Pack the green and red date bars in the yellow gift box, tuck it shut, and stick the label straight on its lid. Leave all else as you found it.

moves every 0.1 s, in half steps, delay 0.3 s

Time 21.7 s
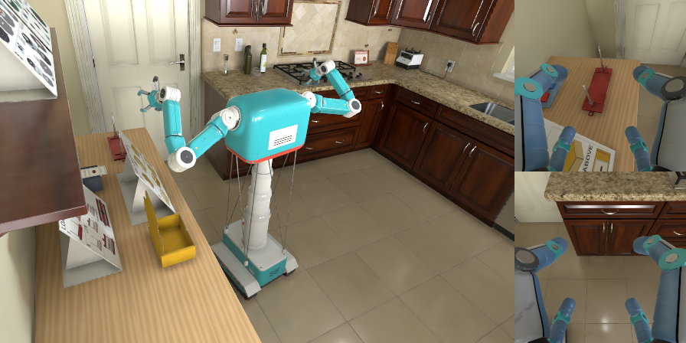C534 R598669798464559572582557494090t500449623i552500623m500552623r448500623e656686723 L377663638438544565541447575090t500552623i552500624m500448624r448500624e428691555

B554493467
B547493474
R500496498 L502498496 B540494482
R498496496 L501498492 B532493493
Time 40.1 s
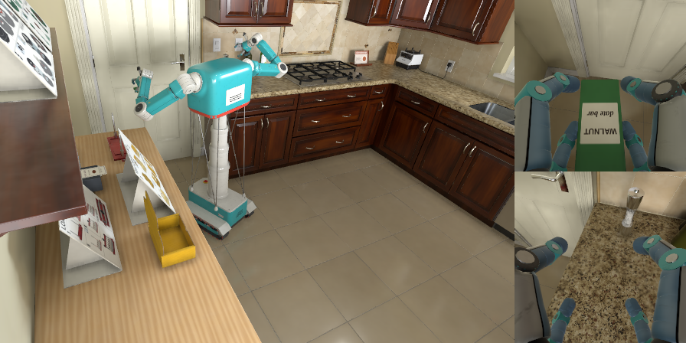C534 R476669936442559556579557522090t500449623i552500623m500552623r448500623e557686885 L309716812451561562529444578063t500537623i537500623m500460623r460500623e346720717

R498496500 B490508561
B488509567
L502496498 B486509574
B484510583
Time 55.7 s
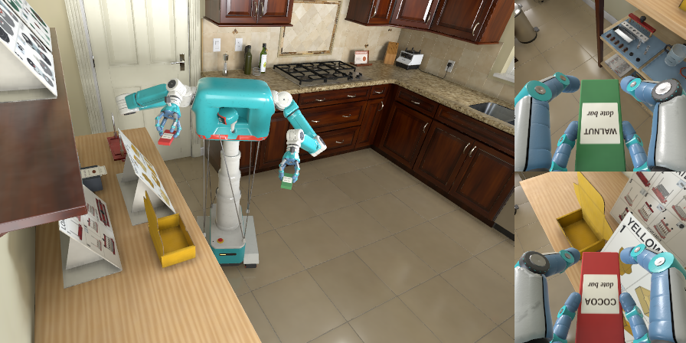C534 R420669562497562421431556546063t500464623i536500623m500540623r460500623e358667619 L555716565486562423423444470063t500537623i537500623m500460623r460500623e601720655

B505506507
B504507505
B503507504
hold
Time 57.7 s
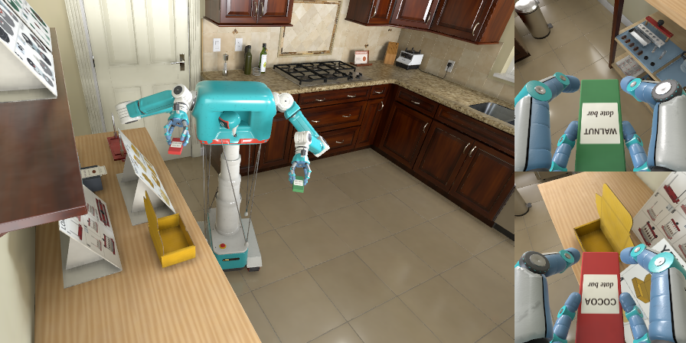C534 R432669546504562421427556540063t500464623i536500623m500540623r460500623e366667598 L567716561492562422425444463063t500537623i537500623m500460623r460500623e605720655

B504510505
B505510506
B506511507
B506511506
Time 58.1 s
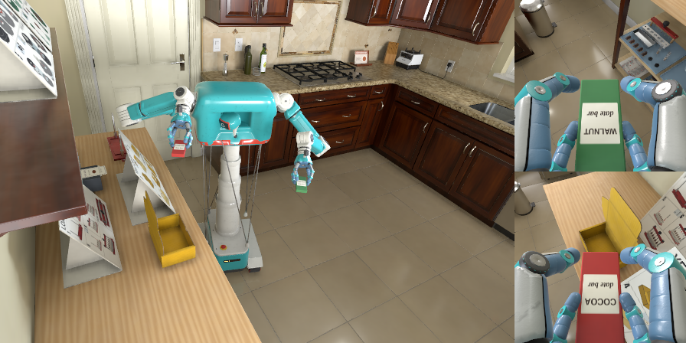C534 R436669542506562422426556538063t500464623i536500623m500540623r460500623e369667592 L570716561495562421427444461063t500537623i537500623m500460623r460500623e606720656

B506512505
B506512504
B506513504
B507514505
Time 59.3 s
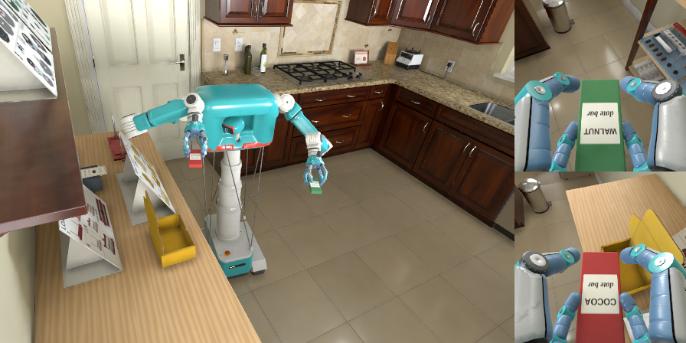C534 R457668525516562423422556528063t500464623i536500623m500540623r460500623e384667565 L587716561505561421432444452063t500537623i537500623m500460623r460500623e611720659

B508519497
B508519500
R501498502 B509519497
L500498500 B509520497
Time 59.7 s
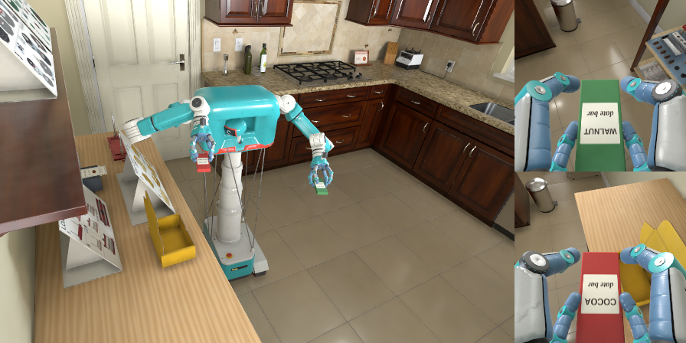C534 R465668519520562424421556525063t500464623i536500623m500540623r460500623e390667556 L593716560508562422434444449063t500537623i537500623m500460623r460500623e612720660

B508520496
B508521495
B509521499
B509522495
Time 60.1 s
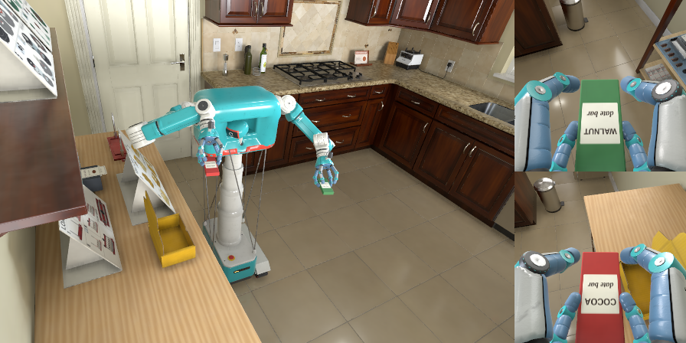C534 R472669513522562425420556522063t500464623i536500623m500540623r460500623e396667548 L599716560511562422436444447063t500537623i537500623m500460623r460500623e614720660

B508522493
B508522494
B508523497
B507523496
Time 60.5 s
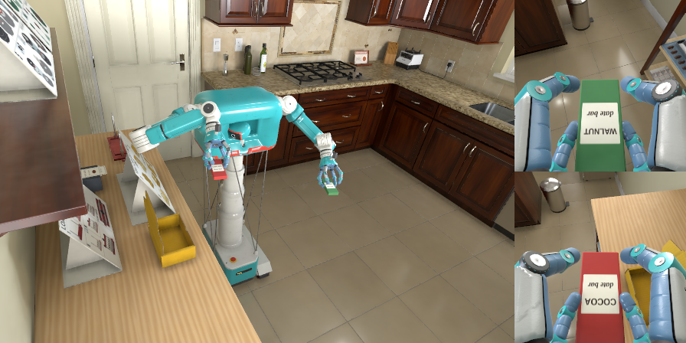C534 R480669508525562426419556519063t500464623i536500623m500540623r460500623e401667540 L604716560514562423438444444063t500537623i537500623m500460623r460500623e615720661

B507523496
B507523498
B507524496
B507524498
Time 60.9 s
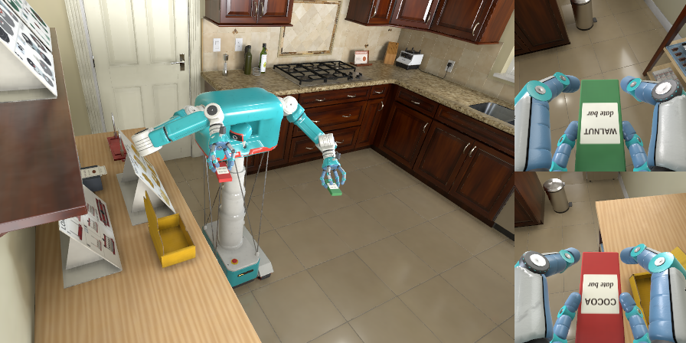C534 R485669505528562426419556516063t500464623i536500623m500540623r460500623e406667534 L608716560517562423440444443063t500537623i537500623m500460623r460500623e616720661

B506525496
B506525496
B506525498
B505525497
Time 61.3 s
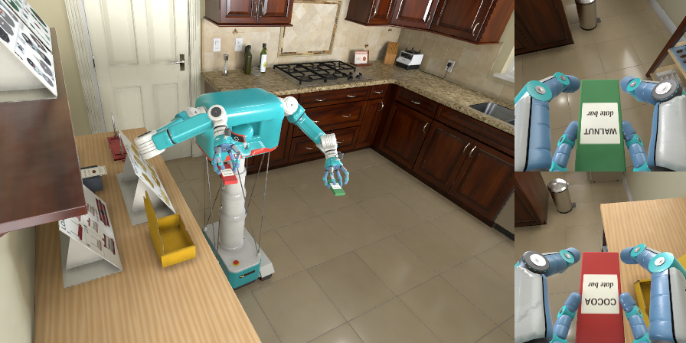C534 R489669502529562427418556515063t500464623i536500623m500540623r460500623e410667530 L611716560518562423441444441063t500537623i537500623m500460623r460500623e617720661

B504525497
B504525499
B504525500
hold
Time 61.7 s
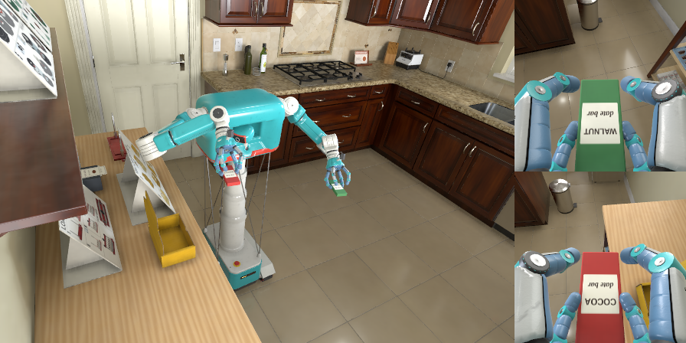C534 R491669501529562427418556514063t500464623i536500623m500540623r460500623e411667528 L613716559519562423442444441063t500537623i537500623m500460623r460500623e618720661

B502525499
hold
B503525503
B504525505
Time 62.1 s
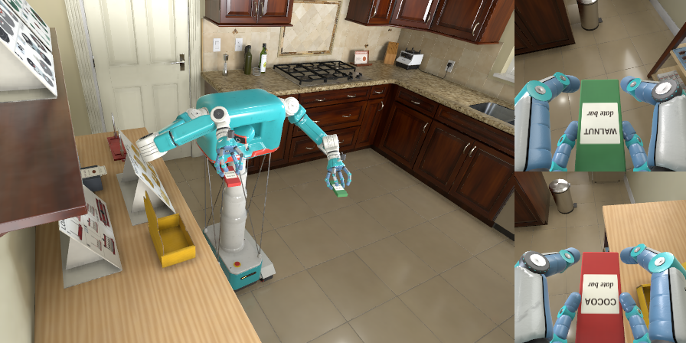C534 R491669500529562427418556514063t500464623i536500623m500540623r460500623e412667527 L613716558519562423442444441063t500537623i537500623m500460623r460500623e619720660

B504526502
hold
B502526500
B503526502
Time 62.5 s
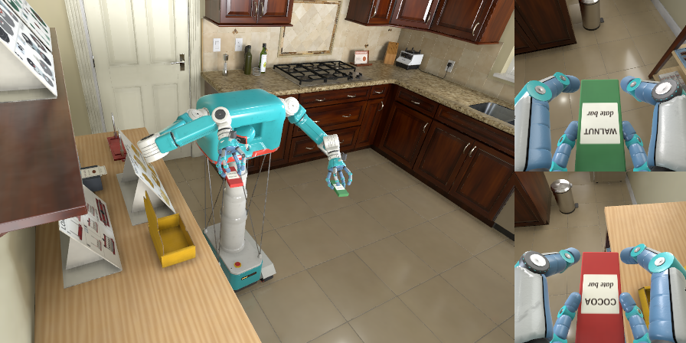C534 R494669499530562427418556513063t500464623i536500623m500540623r460500623e414667525 L615716559520562424442444440063t500537623i537500623m500460623r460500623e619720661

B504526504
B504526503
B505526503
B506526504
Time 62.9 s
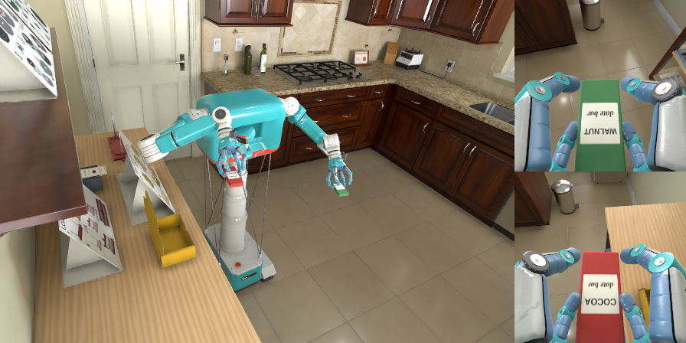C534 R495669498531562428418556512063t500464623i536500623m500540623r460500623e415667524 L616716559520562424443444440063t500537623i537500623m500460623r460500623e619720661

B506527502
B507527501
B508528502
B509528499
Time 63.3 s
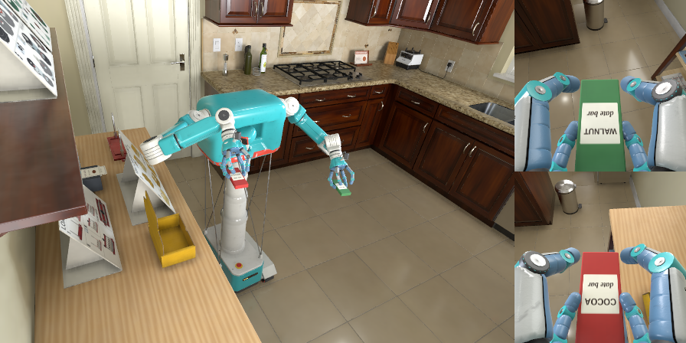C534 R499669497533562428418556511063t500464623i536500623m500540623r460500623e418667521 L618716560522562424444444439063t500537623i537500623m500460623r460500623e619720662

B510529498
B510529496
B511530493
B512530496
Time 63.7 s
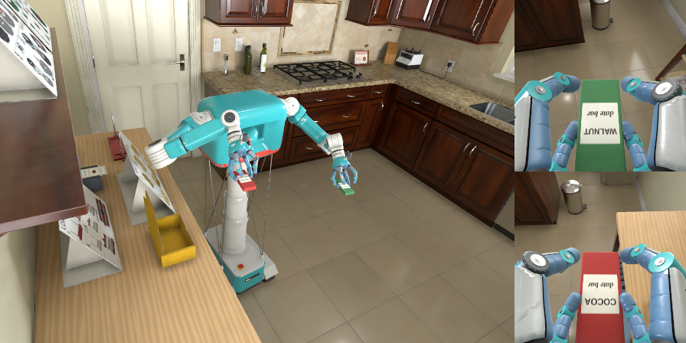C534 R507669494536562430417556507063t500464623i536500623m500540623r460500623e426667514 L623716563525562425447444436063t500537623i537500623m500460623r460500623e620720665

B513530493
B513531492
B513531491
B514531492
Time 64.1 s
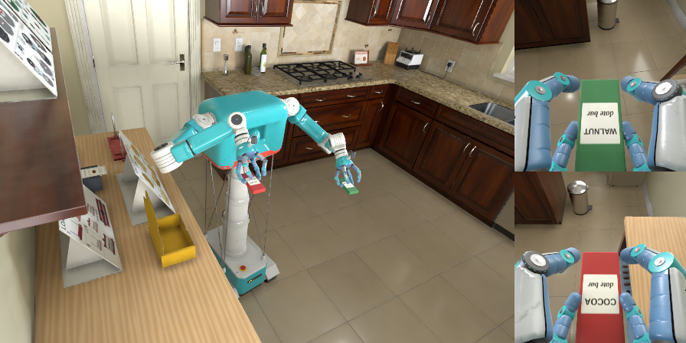C534 R515669491539562431417556503063t500464623i536500623m500540623r460500623e433667508 L628716565528562427450444434063t500537623i537500623m500460623r460500623e620720666

B515532492
B516532492
B516533493
L499496502 B516533493
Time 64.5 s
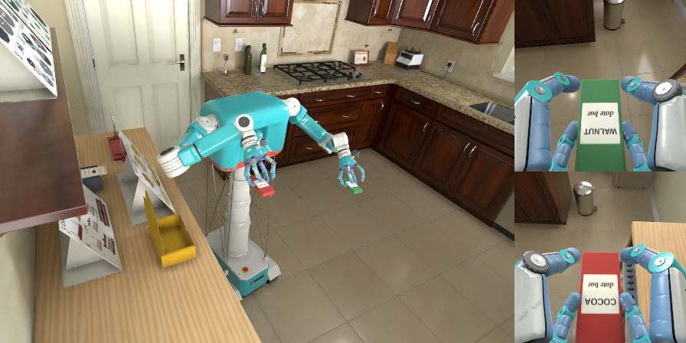C534 R523668489541562433417556500063t500464623i536500623m500540623r460500623e440667502 L633716567531562428452444432063t500537623i537500623m500460623r460500623e622720667

B516533492
B516534492
B516534492
B515535492
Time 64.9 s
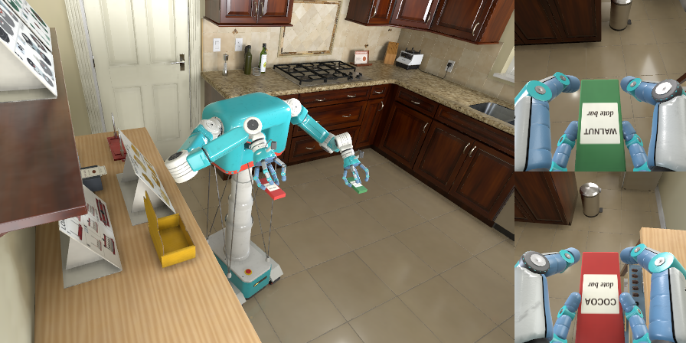C534 R532669485544562435417556497063t500464623i536500623m500540623r460500623e449667495 L639716568534562429455444430063t500537623i537500623m500460623r460500623e623720668

B515535491
B515535491
B514536491
B514536491
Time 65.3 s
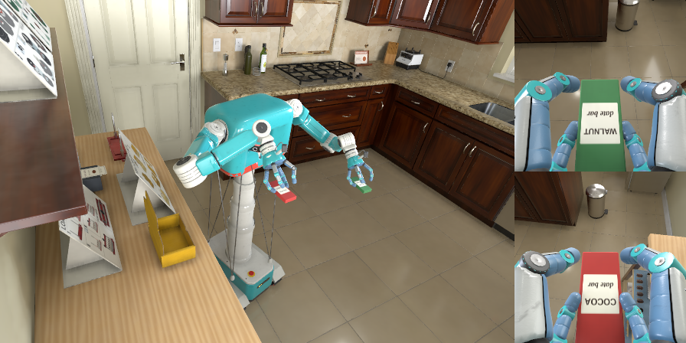C534 R541669483547562437417556493063t500464623i536500623m500540623r460500623e457667489 L645716570537562430458444428063t500537623i537500623m500460623r460500623e625720669

B514536490
B513537489
B512537489
B511538488
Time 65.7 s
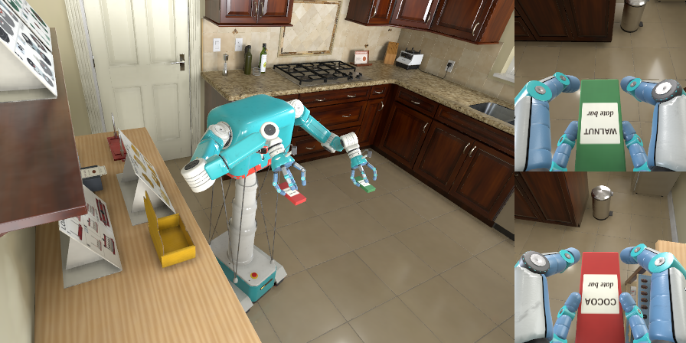C534 R549669481549562438418556490063t500464623i536500623m500540623r460500623e465667484 L650716571540562432461444427063t500537623i537500623m500460623r460500623e626720670

B511538487
B511538488
B510538487
B509539486
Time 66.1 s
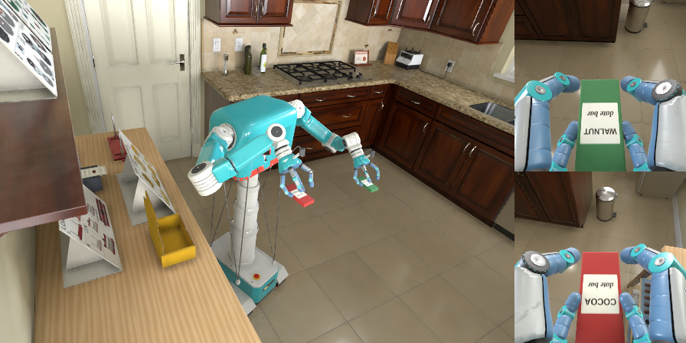C534 R555668479551562440418556488063t500464623i536500623m500540623r460500623e471667480 L653716572541562433463444426063t500537623i537500623m500460623r460500623e627720670

B508539487
B507539489
B507539490
B506539491
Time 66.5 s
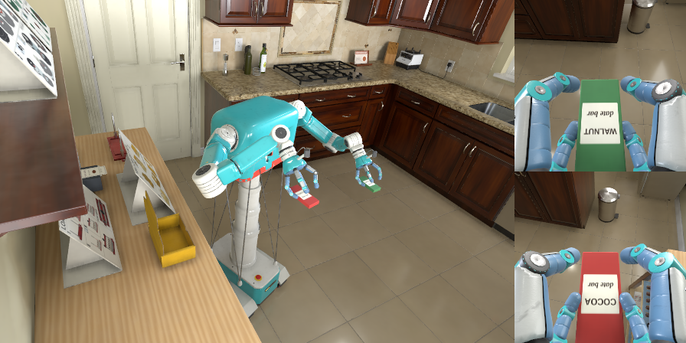C534 R558668478551562440418556487063t500464623i536500623m500540623r460500623e474667478 L655716572542562433463444425063t500537623i537500623m500460623r460500623e628720670

B505539491
hold
B509538491
B522537478
